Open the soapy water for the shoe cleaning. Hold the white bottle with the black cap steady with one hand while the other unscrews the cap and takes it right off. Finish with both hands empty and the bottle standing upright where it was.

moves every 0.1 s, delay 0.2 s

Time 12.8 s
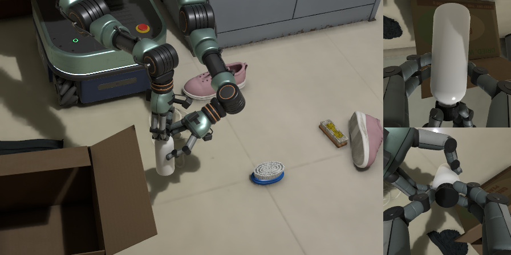C547 R504823553509598485476487404024t500477644i512516646m488519646e447778621 L506839552423546455543483411043t500534644i512474647m488473646e526801653

R498498502495446508500
R498498502495446509500
R498498501495445509500
R499498501495445508500
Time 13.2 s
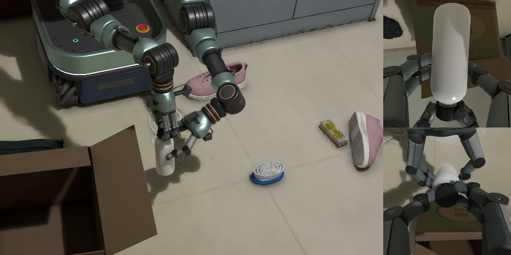C547 R504823553509598485554482418024t500477645i512516646m488519646e447779622 L506839552423546455542484411043t500534645i512474647m488473646e526801653

R498498501495445508500
R498498501495445509500t500524490i500482493m500478491
R499497500495446508500t500523490
R499497500495445508500t500522491i500483493m500479491
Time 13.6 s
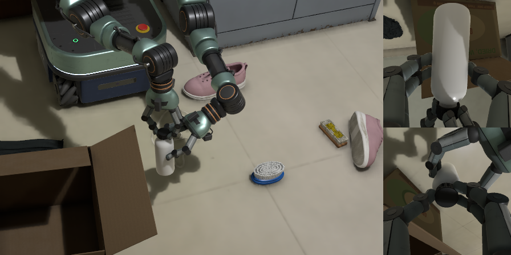C547 R504823554509598485598488484024t500477645i512516646m488519646e447780622 L505840552423546455542484411043t500534645i512474647m488474646e526800653

R498498500494446508500t500525489i500481492m500477490
R498498500494446508500t500529486i500478490m500474488
R499498500495446509500t500532484i500476488m500471486
R499498500495445509500
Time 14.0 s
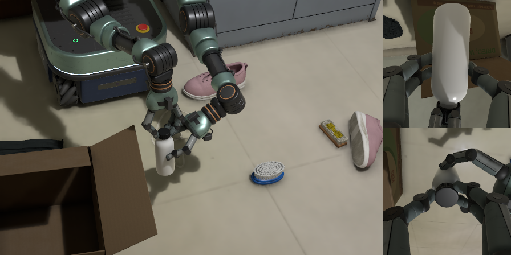C547 R503823553509598485580502559024t500477645i512516646m488519646e447780622 L506839552423546455542484411043t500535645i512475647m488474646e526800653

R499498500495445508500t500531485i500476489
R499498499495445508500
R499497499495450508500
R499497500496460506500t500528487i500479491m500474488
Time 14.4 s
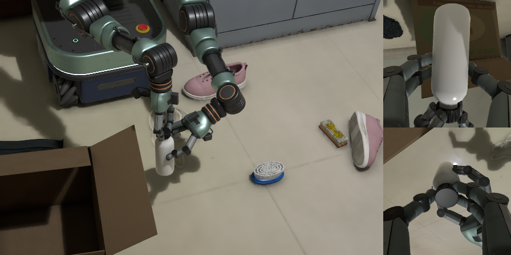C547 R503823553509598485513514598023t500477644i512516645m488519646e447780621 L506840552423546455542484411043t500535645i512475647m488474646e526800653

R500498500497474504500t500531484i500476489m500471486
R500498501498488501500t500529486i500478490m500473487
R500498501499497500500t500523490i500483493m500477490
Rt500525489i500481492m500476489
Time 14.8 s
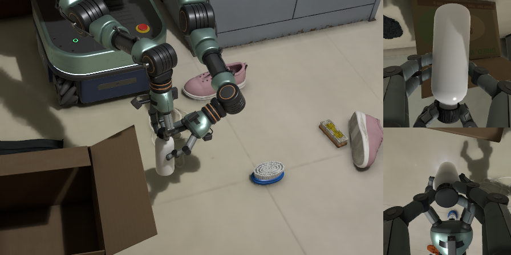C547 R503822553508599485455517588024t500477644i512516645m488519646e447778621 L506839552423546455542484411043t500535645i512475647m488474646e526800653

Rt500524490i500482493m500476490
Rt500525489i500481492
Rt500513496i500490497m500487496
R499498500500502499500t500499500i500499500m500499500
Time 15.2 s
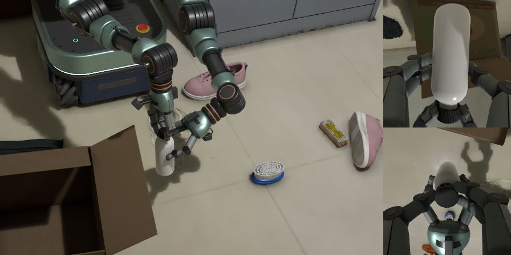C547 R503822553509598485453517586024t500477644i512516646m488519646e447779621 L506839552423546455542484411043t500535645i512475647m488474646e526801653

R499498501500509498500t500499500i500501500m500501500
R499498501501519497500t500498500i500502500m500502500
R500499501503531495500t500497499i500503499m500503499
R500498501504541494500t500493500i500510500m500508499
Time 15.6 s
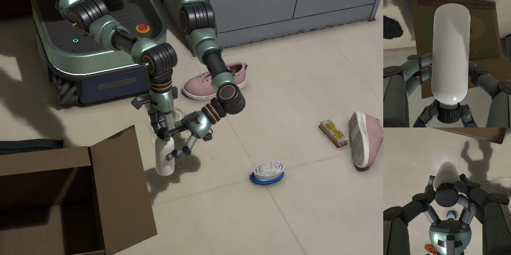C547 R503822553509598485458518589028t500475645i512518646m488521647e447779621 L506840552423546455542484411043t500535645i512475647m488474646e526800653

R499499501504547493500t500495500i500512500m500507499
R500499501504552492500t500498501m500506500
R499500501505553491500i500504500m500502500
R499498501505553491500
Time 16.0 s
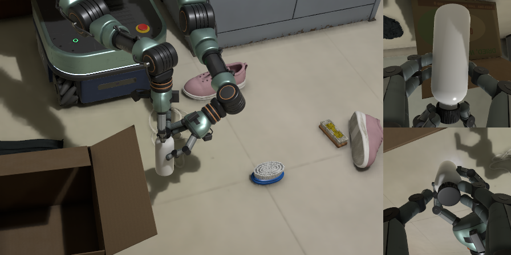C547 R503822553509598484513514598040t500470645i512526646m488528646e447779621 L505840552423546455542484411043t500535645i512475647m488474646e526801653

R499499501505553492500m500499500
R500498502505553492500
R500499502505555491500
R500499501505554491500
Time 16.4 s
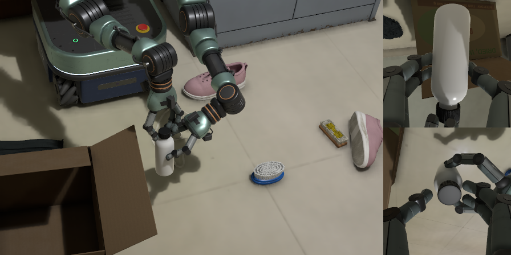C547 R503822553509598485579502561043t500470645i512530646m488530647e447779621 L505840552423546455542483411043t500535645i512475647m488474646e526801653

R499499501505554492500
R499498501505554492500
R500498501505554492500
R500498501504553492500
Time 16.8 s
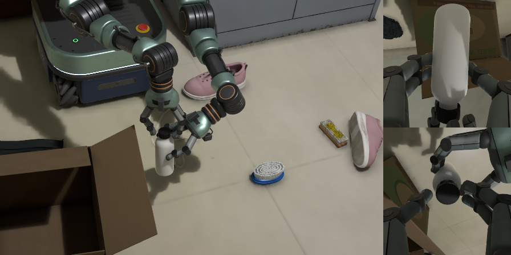C547 R503822553509598485598489486043t500470645i512530646m488530647e447778621 L505840552423546455542483411043t500535645i512475647m488474646e526801653

R499498501504548492500
R499499501503539493500
R499499501502525496500
R499499501501511498500
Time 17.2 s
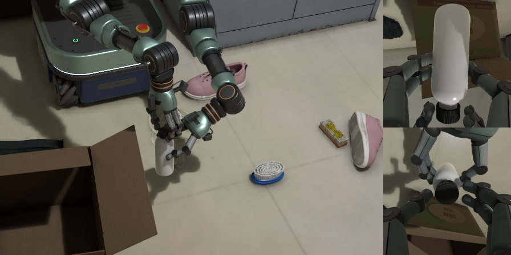C547 R504822553509598485559483421043t500470645i512530646m488530647e447778621 L505840552423546455542483411043t500535645i512475647m488474646e526801653

hold
R499499501
hold
Rt500508500i500492500m500492500
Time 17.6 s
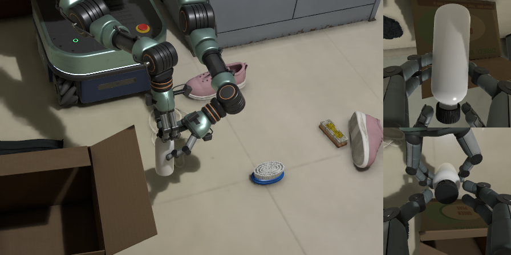C547 R504822553509598485539482410043t500470645i512530646m488530647e447779621 L505840552423546455542483411043t500535645i512475647m488474646e526801653

Rt500512500i500489500m500488500
Rt500512500i500489500m500488500
Rt500501500i500496501m500497500
Rt500509496i500496498m500496498
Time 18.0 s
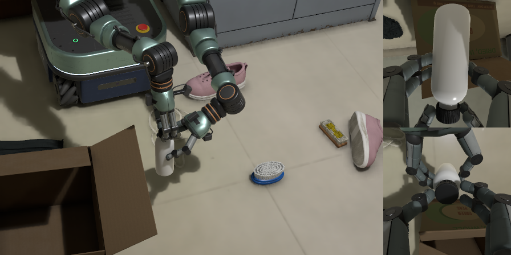C547 R504822553509598485539482410032t500475646i512524646m488524647e447779622 L505840552423546455542483411043t500535645i512475647m488474646e526801653

Rt500523489i500486494m500486494
Rt500534481i500476489m500476489
hold
R500498500499492501500t500533482i500474489m500475489
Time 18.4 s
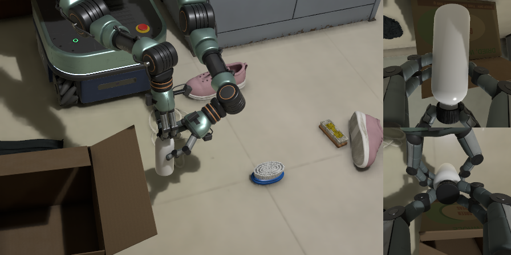C547 R504822553509598485539482410026t500478645i512521646m488520646e447779622 L506839552423546455542484411043t500535645i512475647m488474646e526800653

R500498500498478504500t500532483
R499497501497464506500
R499497501496454507500
R499497501495449507500
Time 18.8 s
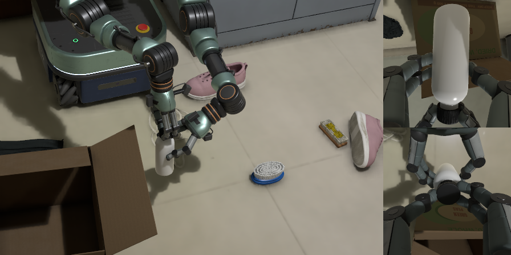C547 R504822553509598485552482417024t500480644i512521646m488519645e447778621 L506839552423546455542484411043t500535645i512475647m488475646e526800653

R499497501495448508500
R499497501495447508500
R500497501495448508500
R499497501495447508500
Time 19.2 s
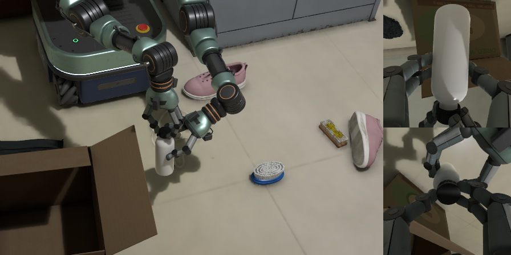C547 R504822553509598485595487473024t500480644i512521646m488520646e447779621 L506839552423546455542484411043t500535645i512475647m488474646e526801653

R499497502495448508500
R499497502495447509500
R499497502495448509500
R499497501495447508500
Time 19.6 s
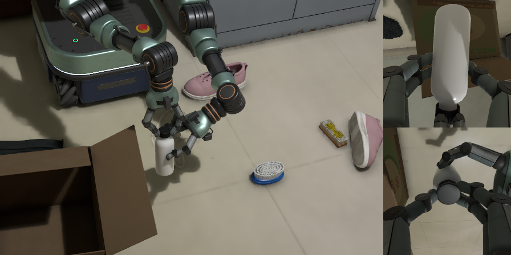C547 R504822553509598485588499548024t500480644i512521646m488520646e447779621 L505839552423546455542483411043t500535645i512475647m488474646e526801653

R499497501496447508500
R499497501495448508500
R499496502495448508500
R499497502495452508500
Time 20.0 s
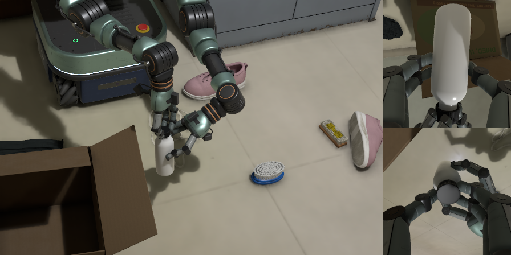C547 R504822553509598485529512595024t500480644i512521646m488520646e447778621 L505839552423546455542483411043t500535645i512475647m488474646e525801653

R499496501496462506500
R499496501498475504500
R498495501499489502500
R498494502
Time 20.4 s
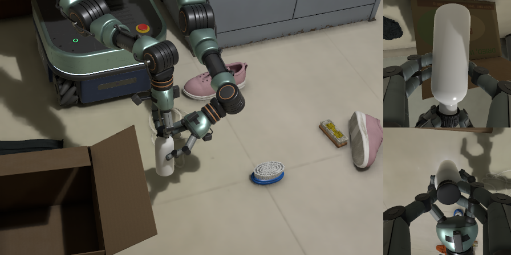C547 R504821553509598485462518591024t500480644i512521646m488519646e447778622 L505840552423546455542483411043t500535645i512475647m488474646e525801653

hold
hold
hold
R499494502
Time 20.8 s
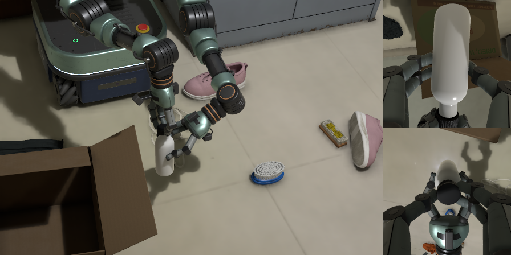C547 R503819554508598485453518586024t500480644i512521646m488519646e447778622 L505840552423546455542483411043t500535645i512475647m488474646e526801653

R498488502 L500498502
R495484502502505498500 L504503506
R491484501504512496500 L510510511
R486486498506521494500 L517518516500499501500
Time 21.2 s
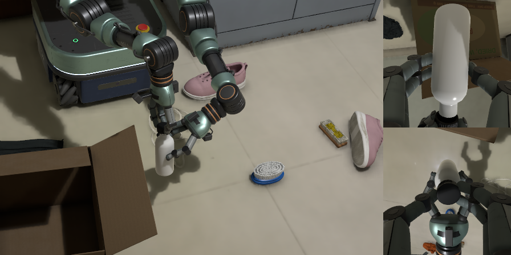C547 R503817554508598485453518587024t500480644i512521646m488519646e448778622 L506840552423546455542483411043t500535645i512475647m488474646e526801653

R482489496508529493500 L523523518501498501500
R478492495511536492500 L529529521502497501500
R476493494513540491500 L532531522503496502500
R475495493514542491500 L535533524504494502500t500466489i500532486
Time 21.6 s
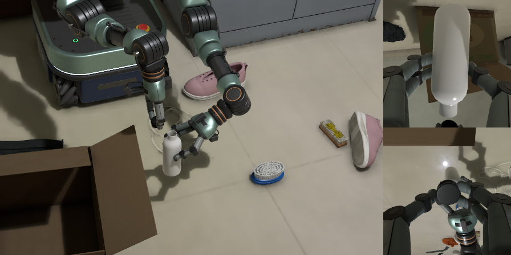C547 R498811553513599490482513597024t500480644i512521646m488519646e444779619 L512847558424546454544485411043t500535645i512475647m488474646e529807658

R475497492514542491500t500531484i500473488 L536532524505493502500
R475501492515542491500 L537531525505492502500
R474503491516543491500 L537529525505491502500
R473506492517541492500 L536526527505490501500
